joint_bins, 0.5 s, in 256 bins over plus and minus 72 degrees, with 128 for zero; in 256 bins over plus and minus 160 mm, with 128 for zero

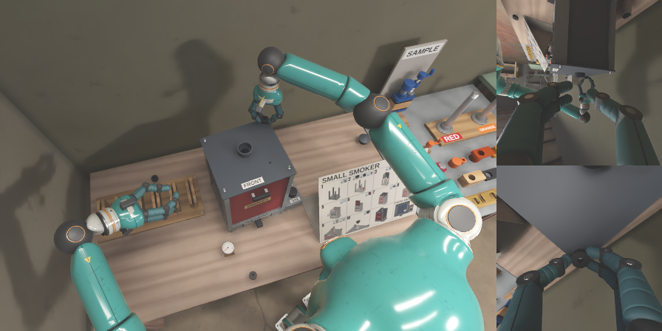R joints 117 37 -74 46 99 -102 4, 617 -118 351, 1 0 -100, 84 54 1, 19, tips 0 -19 145, 12 18 146, -12 18 147. L joints 67 71 -20 71 -44 90 26, 538 276 402, 7 -92 -39, 100 7 1, 20, tips 0 20 146, 12 -18 147, -12 -18 147. Torso joints 453. Base. Camera 154 310 1109, 40 -31 -86, -60 -80 1

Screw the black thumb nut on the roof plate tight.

129 128 124 128 131 129 175 5 128 133 126 128 127 128 128 123 126 128 128 128 128 128 128 128 41 128 128 128 128 128 128 128 128 128 128 128 128 128
